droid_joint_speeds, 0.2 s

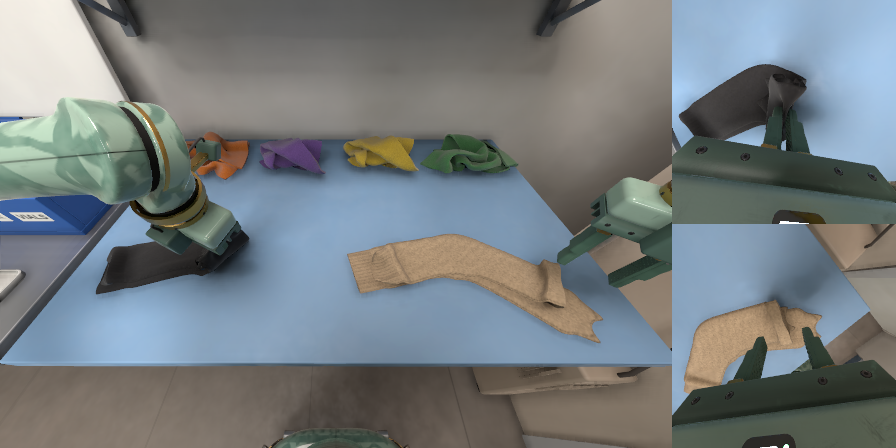R joints 120 86 -83 133 -123 127 -142, 398 -363 885, 1 0 -100, -58 -82 -1, 50. L joints 114 49 -86 135 128 -123 104, 455 200 857, 22 12 -97, -38 -90 -20, 7. Torso joints 141. Base. Head 0 50. Camera 241 0 1165, 64 0 -77, 0 -100 0

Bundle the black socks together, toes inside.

[0.00, 0.01, 0.00, 0.00, 0.00, 0.00, 0.00, 0.54, -0.23, 0.51, 0.39, -0.09, 0.01, 0.47, -0.37, 0.95, 0.000, 0.000, 0.000, 0.00, 0.00, 0.00]
